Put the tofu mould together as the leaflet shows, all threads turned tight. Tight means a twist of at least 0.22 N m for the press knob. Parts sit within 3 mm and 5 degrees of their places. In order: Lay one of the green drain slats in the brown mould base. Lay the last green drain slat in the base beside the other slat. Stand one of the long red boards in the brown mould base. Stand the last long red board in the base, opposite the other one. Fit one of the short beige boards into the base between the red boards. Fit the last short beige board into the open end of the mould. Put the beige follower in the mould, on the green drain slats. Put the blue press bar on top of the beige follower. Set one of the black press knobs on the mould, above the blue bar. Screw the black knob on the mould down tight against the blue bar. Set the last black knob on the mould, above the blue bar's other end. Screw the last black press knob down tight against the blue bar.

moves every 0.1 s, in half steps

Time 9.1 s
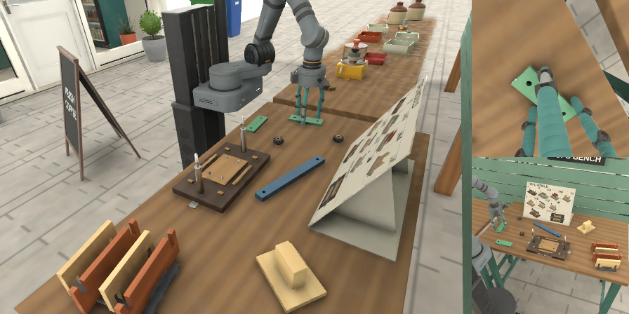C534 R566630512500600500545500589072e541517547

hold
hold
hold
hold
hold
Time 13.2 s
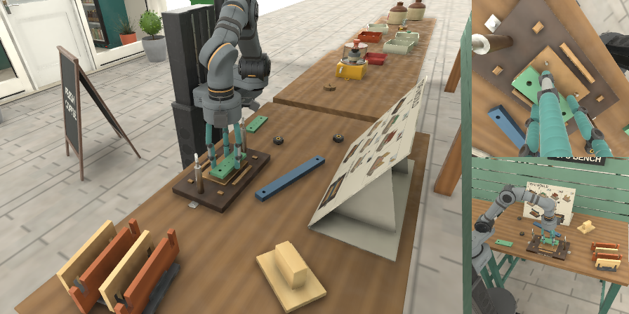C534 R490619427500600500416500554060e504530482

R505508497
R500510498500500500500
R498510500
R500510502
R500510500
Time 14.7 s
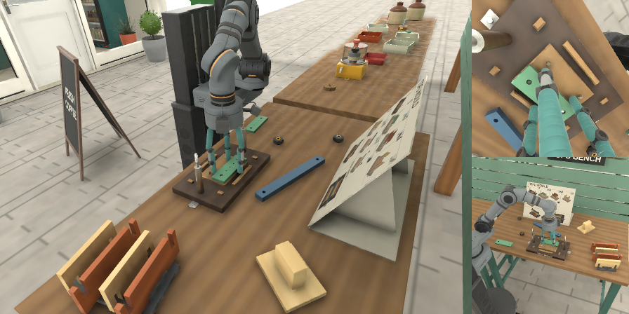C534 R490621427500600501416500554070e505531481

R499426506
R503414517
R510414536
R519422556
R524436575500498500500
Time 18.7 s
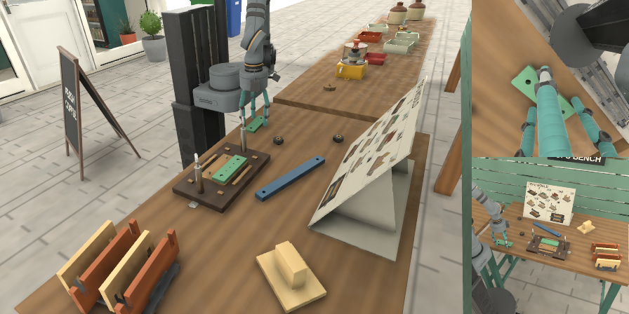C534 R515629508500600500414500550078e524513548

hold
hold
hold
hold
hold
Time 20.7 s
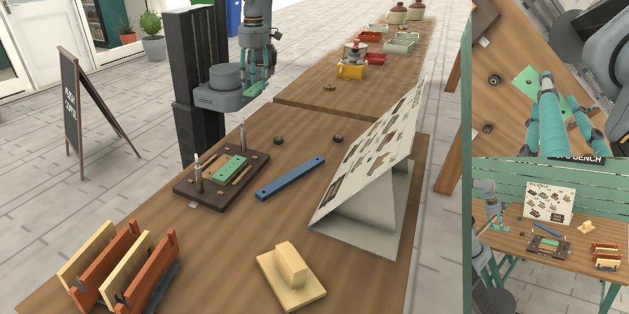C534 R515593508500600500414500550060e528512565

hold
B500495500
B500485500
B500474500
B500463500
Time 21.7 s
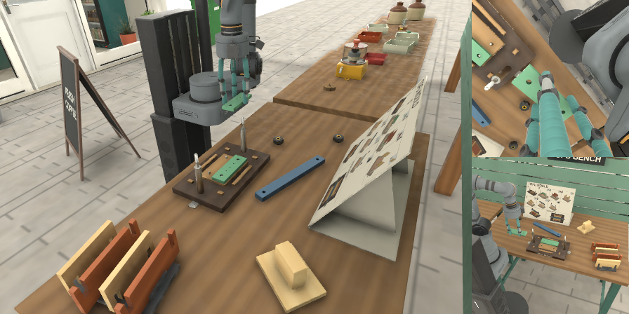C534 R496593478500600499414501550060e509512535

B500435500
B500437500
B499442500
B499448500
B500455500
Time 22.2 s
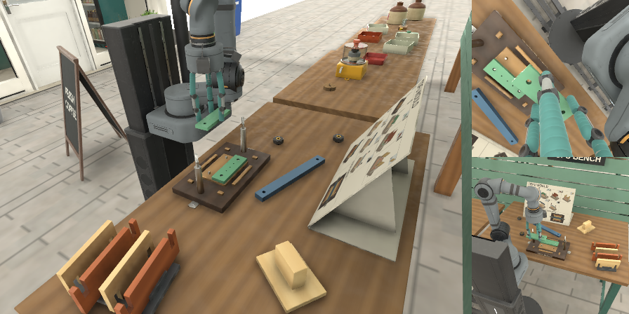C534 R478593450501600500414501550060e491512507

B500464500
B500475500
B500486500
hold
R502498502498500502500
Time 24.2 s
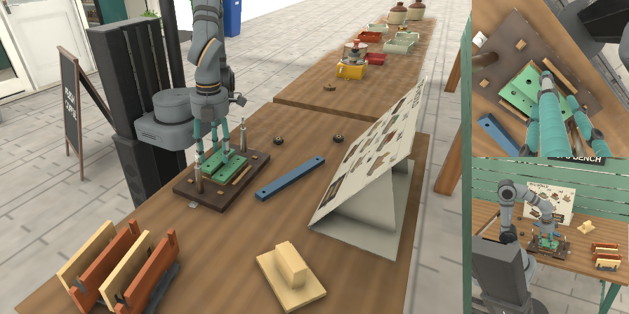C534 R481618433500600500416500554060e483512482

hold
hold
hold
R500502500500500502500
R500506500
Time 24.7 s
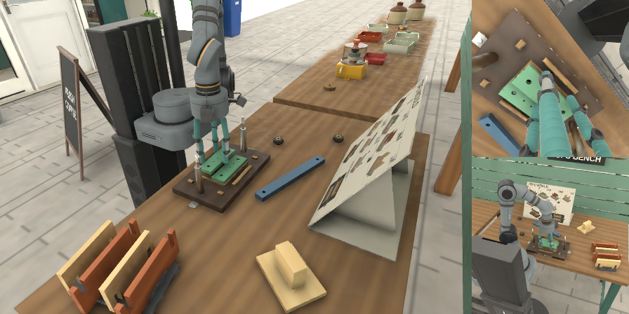C534 R481618433500600500416500554060e483512482

R500508500502498502500
R500510500
R500510500500500500500
R500510500
hold
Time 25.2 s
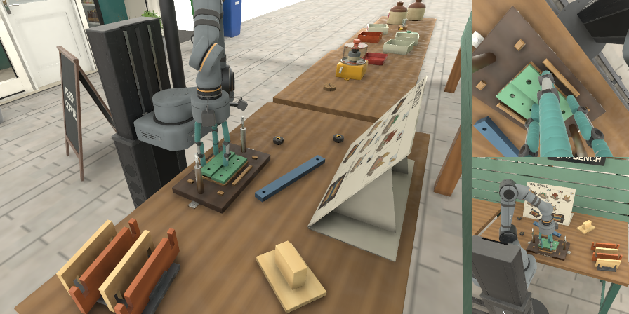C534 R481621433499600500416499554060e483513480

R500502500
hold
hold
R500502500500500500510
R500502500500500500509
hold
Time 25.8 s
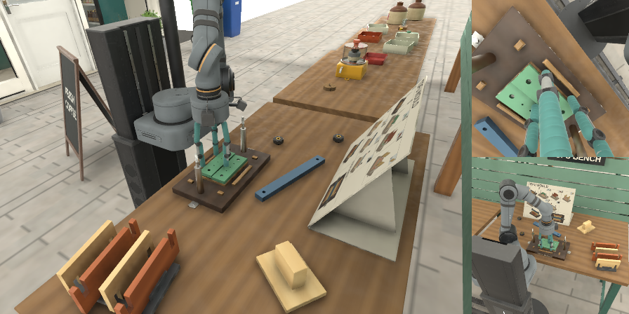C534 R481621433500600500416500554067e483513481

hold
R500486500
R498458498
R491436484498498502500
R478426464493496503500
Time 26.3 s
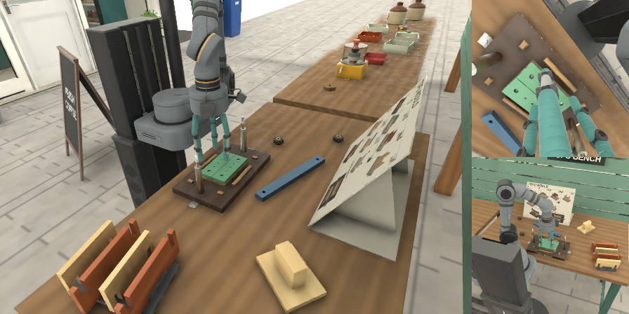C534 R480613432499600499415500553069e483512485

R469426446491496505500
R461428434491496507500
R458430428489496506500
R456434425487494506500
R453450421486494508500
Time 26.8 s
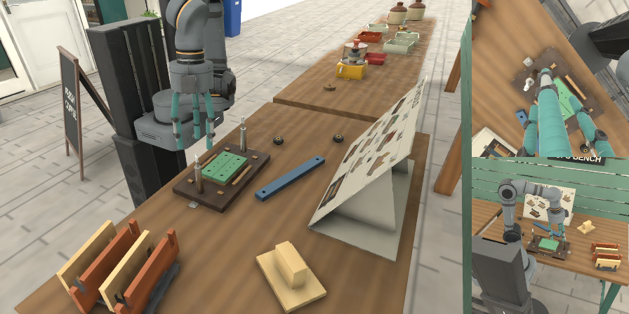C534 R470593415495599489413501549069e483512480

R448474412484494509500
R445494405483494507500
R443504405483494507500
R443506405482492509500
R446506403480492509500
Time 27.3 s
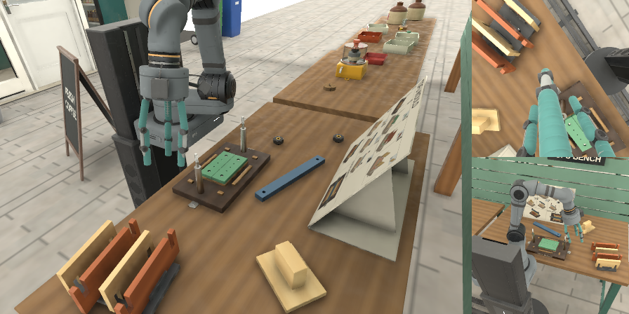C534 R456591390489596475410501544069e479513465

R445508405480494509500e478518450
R443508405480494509500e476522449
R443508405480492509500
R443508405480492509500
R448516412483494507500
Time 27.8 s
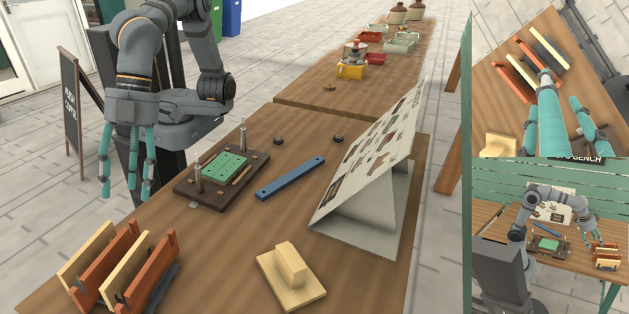C534 R441593365484590459407500537069e472519449

R458530428485496505500
R472540452489496504500
R488544478493498503500
R497536495
hold
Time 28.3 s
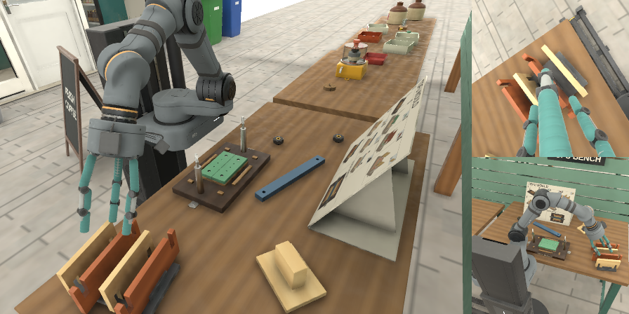C534 R434603354482586452406500535069e468523441

hold
hold
hold
R500500498500500500466
hold
R500502500
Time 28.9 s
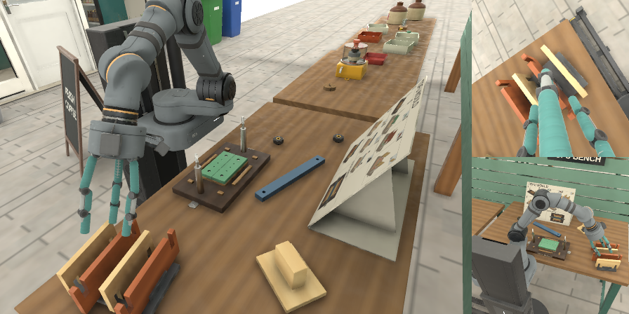C534 R434603354482586452406500535066e468523441

hold
hold
hold
hold
hold
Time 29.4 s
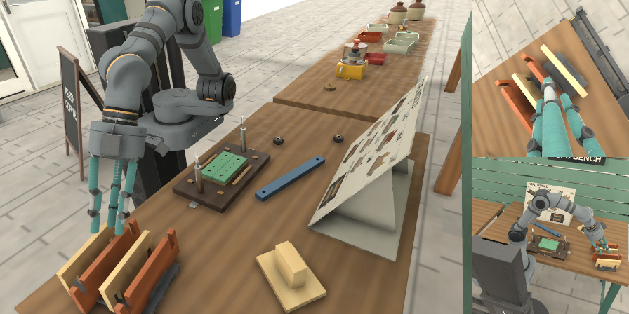C534 R434603354482586452406500535035e468523441

R499508494
R496526485
R492544474
R489554470498498500500
R489550472
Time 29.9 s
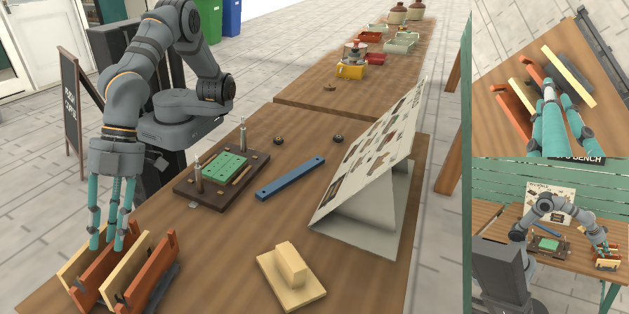C534 R433612349483586452406500534035e466528435

R492538478
R496524487
R499510494
hold
hold
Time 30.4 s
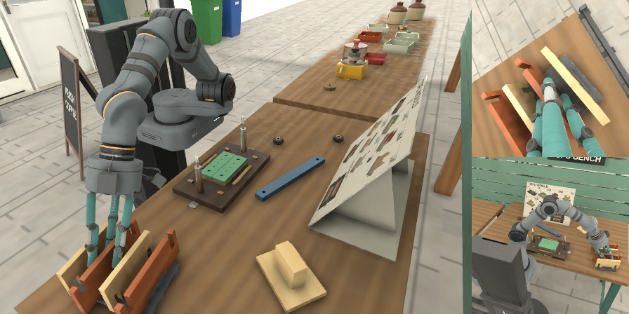C534 R431618345483586451406500534035e464531431

hold
R500500500500500500474
hold
hold
hold
hold
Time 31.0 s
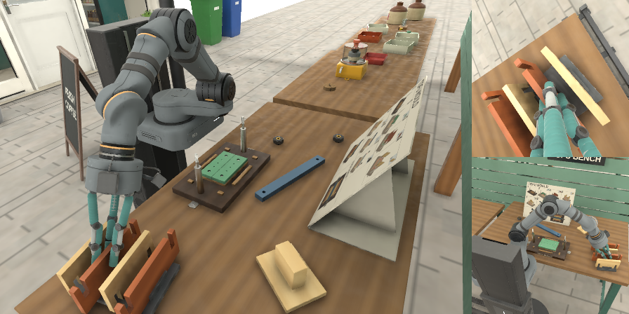C534 R431618345483586451406500534021e464531431

hold
hold
hold
R500486502
R502462502
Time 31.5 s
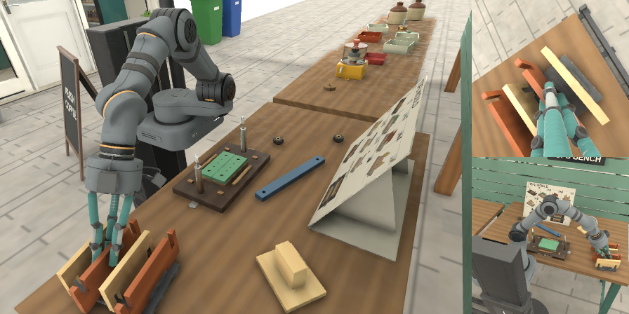C534 R431617346483586451406500534019e464530432

R507444516
R519440540500502500500
R531450564500504500500
R541464580500506500500
R543476589502508500500
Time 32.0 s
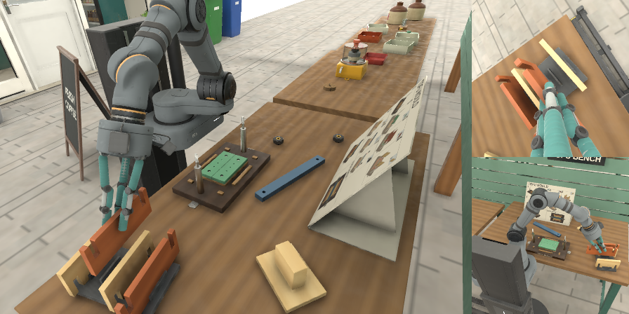C534 R438603358481585451407501536019e471521446

R543482593502508500500
R543482593502506500500
R543480593504506499500
R543480591504508499500
R543482591502508500500
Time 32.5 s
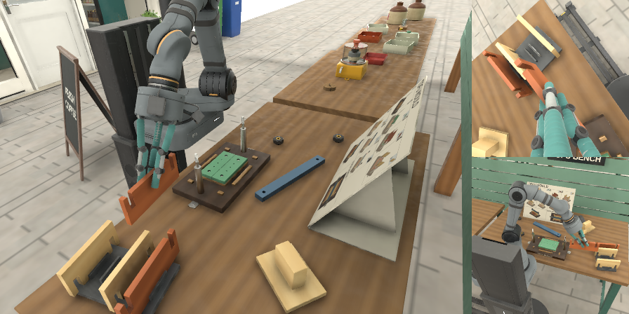C534 R450598383478585453409501542019e480514471

R543482593502506500500
R543480593502506498500
R543484593502508498500
R545492593502508500500
R547498593502506500500e481500586
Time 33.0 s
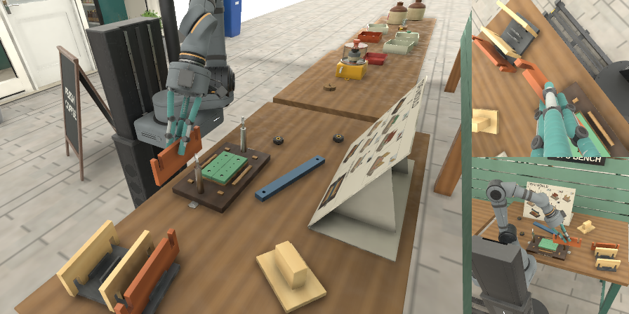C534 R462593408475585454412501548019e483512498

R547506593502506498500e466500577
R542514595502508500500e460500564
R543524589502508500500e457500551
R540538576e463498528
R527552557502504498500e479500504
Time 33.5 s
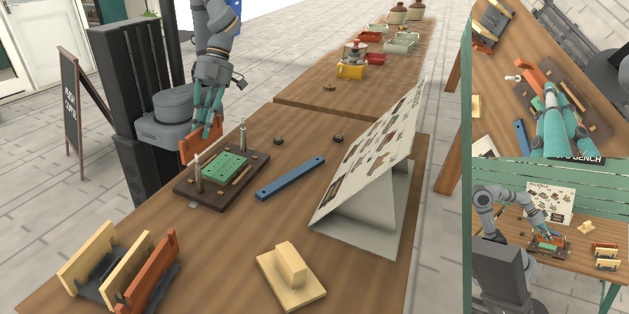C534 R473598432472585456415500553019e473512514

R517558533e494500487
R510554512e504502478
R504536503
R500516502
hold
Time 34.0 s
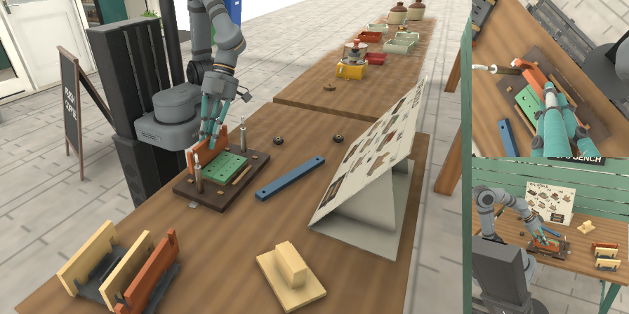C534 R475610436472586457416500554019e473512510

hold
hold
R500500498
R498504498500498502500
R498508498
R500510498
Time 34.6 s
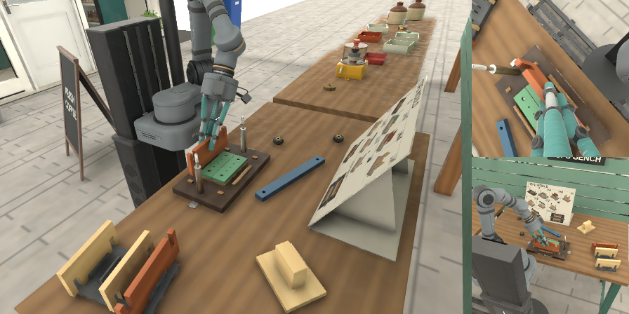C534 R475610436472586456415499553019e474512510

R500508500498500500500
R500508500
R500510502
R500510500
R500510500
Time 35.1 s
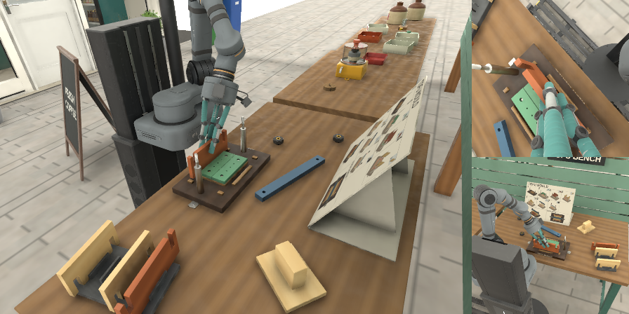C534 R475613436472585456415500553019e474512508

R500510500
R500510500
R502510500
R500508500
hold
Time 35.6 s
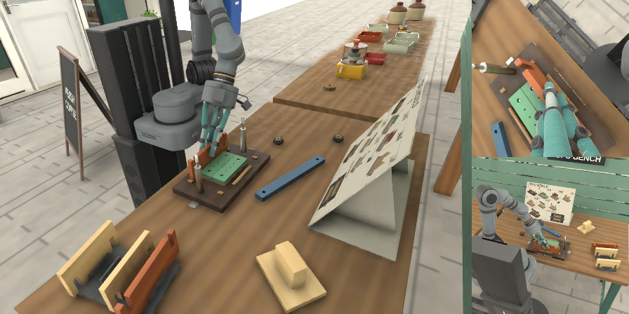C534 R475616436472585456415500553019e475513506

R500502500
hold
hold
R500500500
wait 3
R500500500500500500516
hold
hold
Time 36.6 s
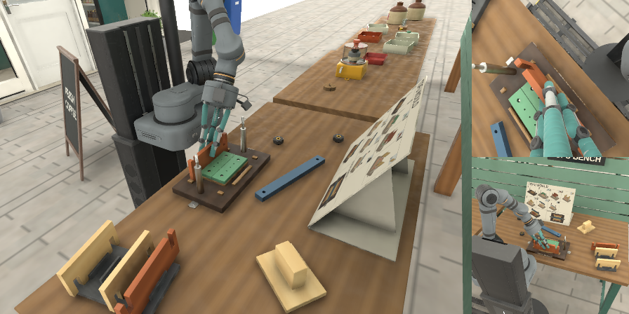C534 R475616436472585456415500553026e475513506

hold
hold
hold
R500490500
R500466500
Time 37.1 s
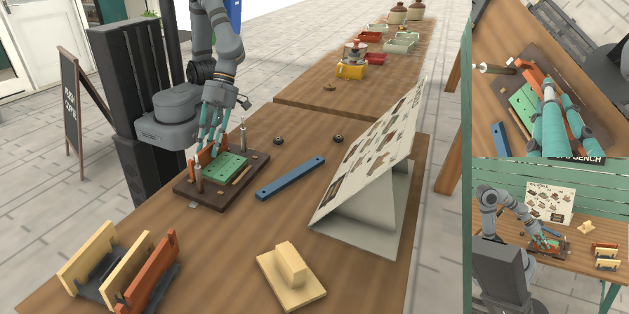C534 R475615436472585456415500553035e475513507

R501442496
R498422489
R493416472500498500500
R489424447500496502500
R484438426500496502500
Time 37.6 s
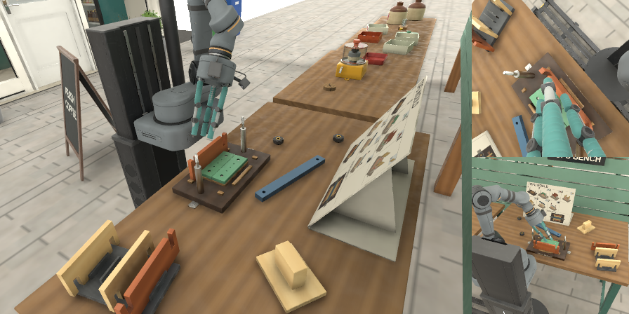C534 R474595430473585455414500552036e473512514

R481456411500496502500
R478470403500494500500
R479480401498494500500
R479486401498494502500
R481494401498492502500
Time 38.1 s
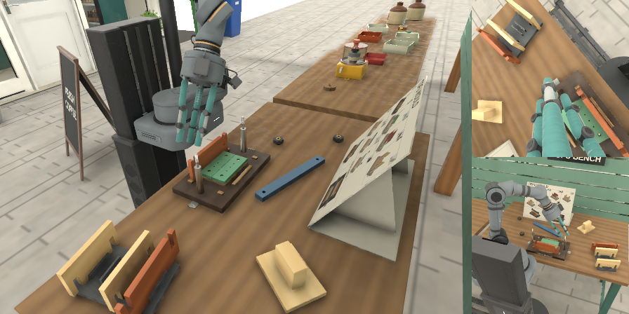C534 R469587405475586455412499548036e480513495

R481504399498492500500
R481508399498494500500e501522415
R481510401498494500500
R480510403496492499500
R481510399496492499500
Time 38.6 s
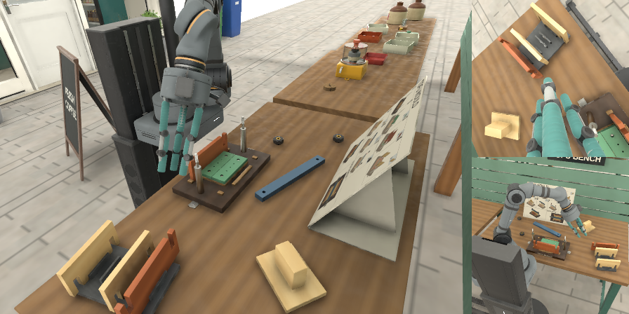C534 R463589378478586454409500542036e481518470

R481510399498492500500
R481510399498492502500
R481512401498494502500
R485522410496494499500
R488540431
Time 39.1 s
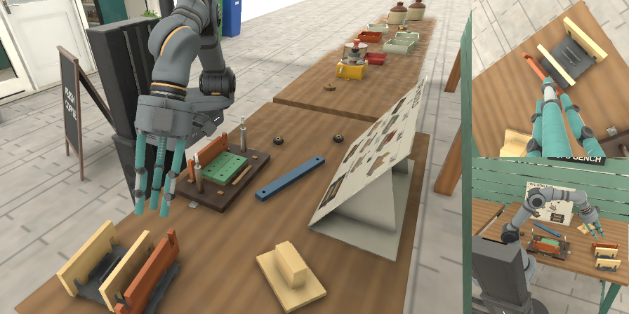C534 R458593351481586452407500537036e479527445

R493552458498496500500
R499550482
R501538494
R502518500
R504506503498500500500
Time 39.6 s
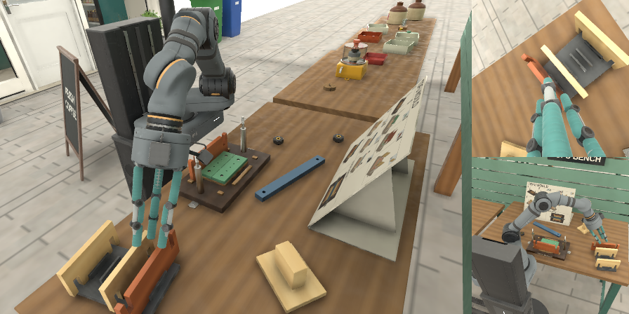C534 R456604345482586452406500535035e477532438

hold
R500500500
R499506496
R496524487
R492540478e494528477
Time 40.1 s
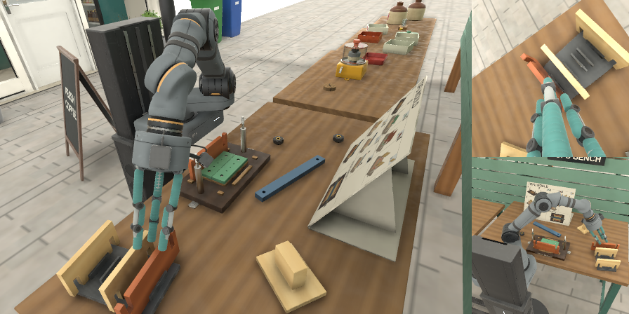C534 R456606344482585451406500535036e477533437

R489550472e493534472
R489550472e493536472
R492540476e494528475
R495526485
R499512494
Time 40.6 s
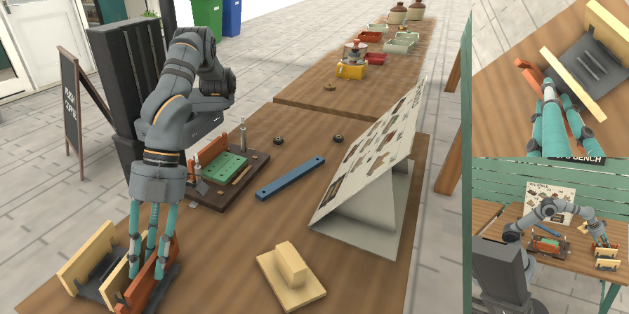C534 R454617338482585451406500535035e475541430

R500502498
hold
hold
R500500500498500500474
hold
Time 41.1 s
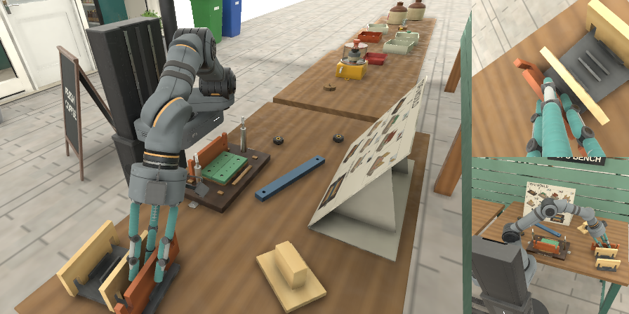C534 R454618337482585451406500535035e475541430

hold
hold
hold
hold
hold
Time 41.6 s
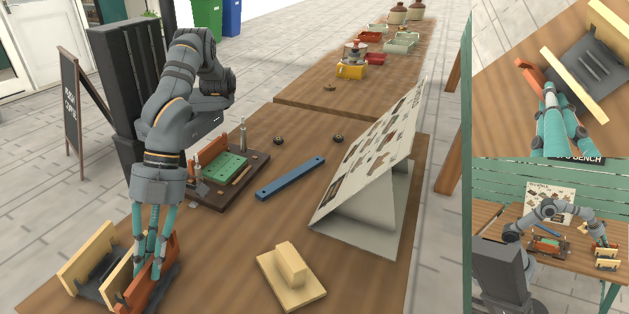C534 R454618337482585450406501535020e475541431

hold
R500490502
R501468504502500500500
R509452518
R525456545502504500500
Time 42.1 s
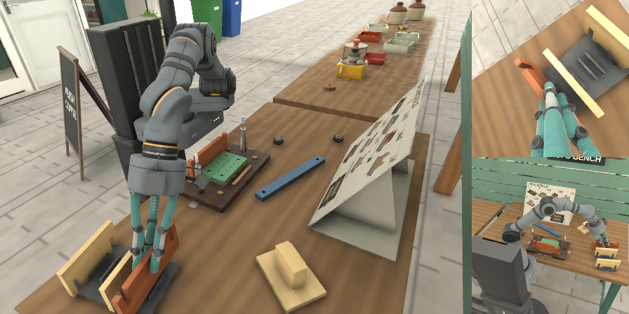C534 R454612339482585451406500535019e476538432

R536468571500506500500
R544480585500506500500
R545490591502506500500
R545492591502508500500
R545492591502508500500
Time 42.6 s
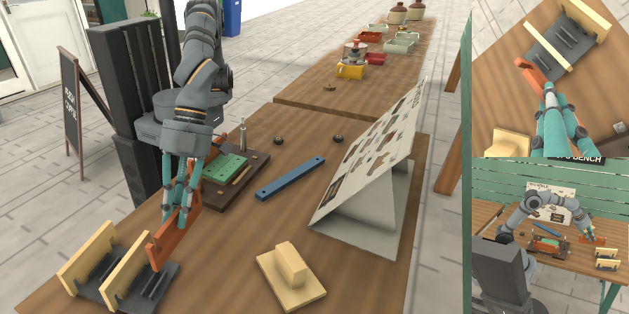C534 R466606361479585451409501540019e481528454

R545492591502508500500
R545492591502506500500
R545492593502506500500
R545492593502508500500
R545492591502508500500
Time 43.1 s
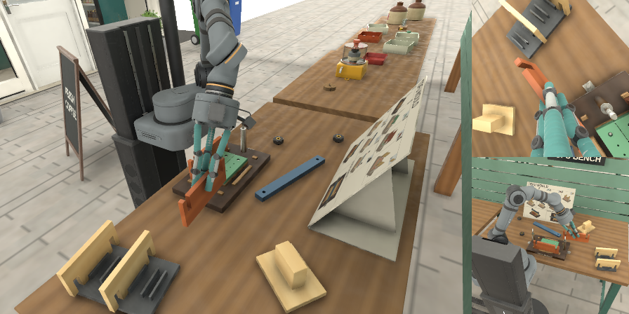C534 R478604386476585453411501546019e484521475

R547492591502508500500
R547492593502508500500
R547492593502506500500
R545492591502506500500e494494556
R544498585502506500500
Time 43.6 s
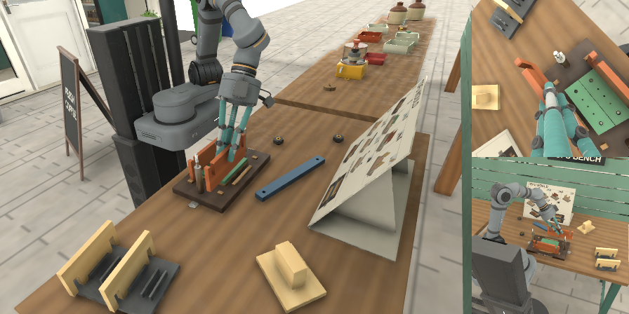C534 R491601410473585454414500551019e484517492

R536514573502506500500
R527530553502504500500
R516540527
R505536509
R500520502
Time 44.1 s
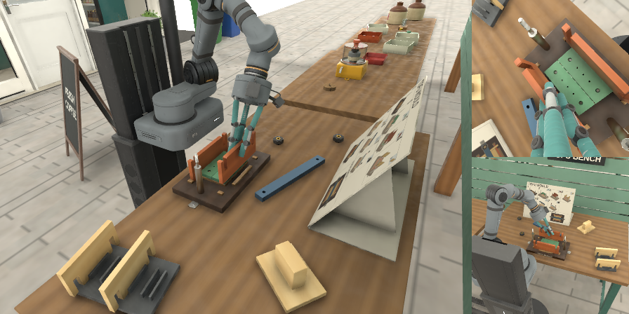C534 R497608422471585456416500554019e486518495

R500504500500500498500
hold
hold
R500500500
R500504500
R500506500498498502500
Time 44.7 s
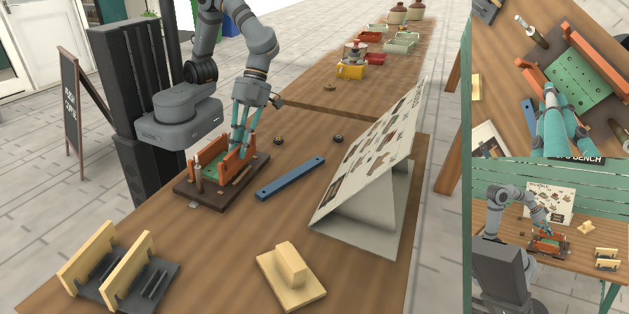C534 R497609422472585456416500554019e486518495

R500508500
R500510500
R502512500
R500510500
R500510500
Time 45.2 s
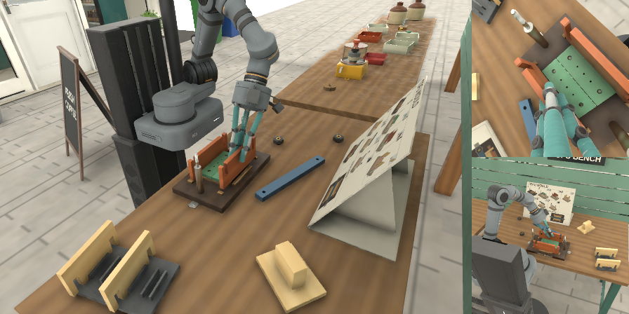C534 R497612422471584455415500553019e486519495

R500510500
R500510500
R500510500
R500510502
R500510502
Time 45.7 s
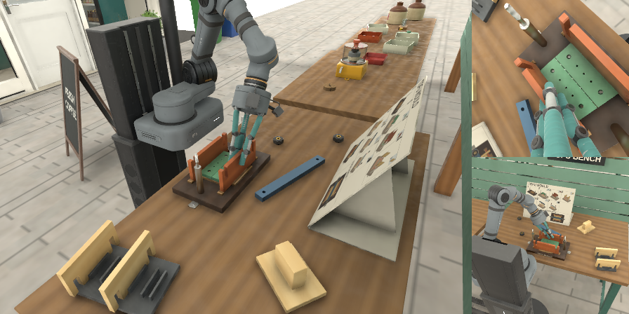C534 R497615422472584455415500553019e487520493

hold
hold
R500502500500500500516
hold
hold
